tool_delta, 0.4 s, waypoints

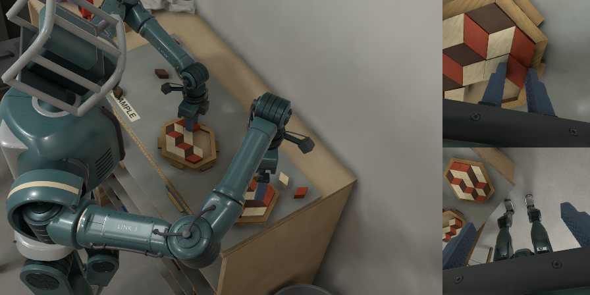R 179 1131 853, 0 100 0, -3 0 -100, 110. L 32 1475 1289, 0 100 1, 43 -1 90, 26. Base. Camera 1527, 6 77 63, 100 -8 0

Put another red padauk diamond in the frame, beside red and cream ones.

R500500500 L500500501500500500515 B500500500
